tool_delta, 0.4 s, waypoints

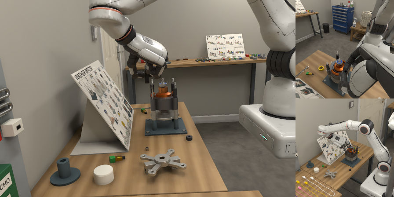R -10 148 815, -12 87 49, 98 1 22, 2, tips 25 49 154, 26 80 157, 9 64 89, -14 60 80, -31 59 72. Base. Camera 1165, -2 27 96, 100 6 0

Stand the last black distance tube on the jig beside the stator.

R516521508494500509498t501506498i501494497m500500500r499500500l501500500 B500499500
